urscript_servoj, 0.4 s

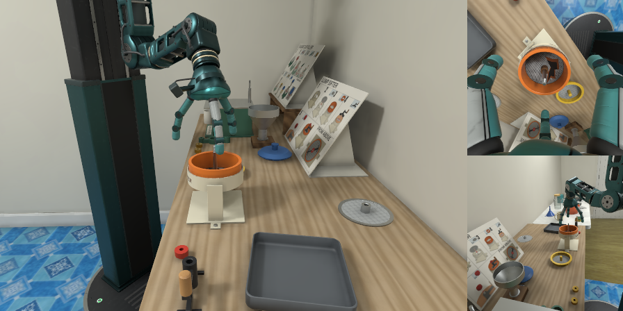R joints 6 -6 115 -19 -73 -152, 392 -67 196, 0 0 -100, -83 56 0, 148, tips 0 -83 153, 72 41 152, -72 41 153. Torso joints 844. Base. Camera 845 -573 412, -56 74 -36, 80 60 0
servoj([0.1045, -0.1112, 2.0124, -0.3247, -1.2812, -2.6587])
rq_move(0)
set_thumb([0.000, -0.083, 0.153])
set_index([0.072, 0.041, 0.152])
set_middle([-0.072, 0.041, 0.153])
set_torso([0.844])
set_base([0.000, 0.000, 0.0000])

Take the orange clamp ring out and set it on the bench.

servoj([0.0589, -0.1280, 1.8334, -0.3502, -1.0959, -2.5879])
set_thumb([0.000, -0.083, 0.152])
set_index([0.072, 0.042, 0.152])
set_base([0.000, 0.000, -0.0001])
